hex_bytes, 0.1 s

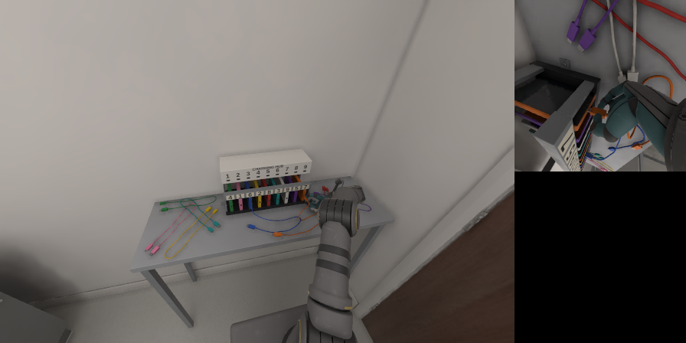R 227 588 590, -90 0 43, -1 100 -4, 2, tips 13 28 90, 16 49 92, 5 37 53. Base. Camera 1504, 0 59 81, 100 0 0

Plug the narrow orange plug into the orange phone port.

80E80280D800800800FE5800800800800800800800800800800800800
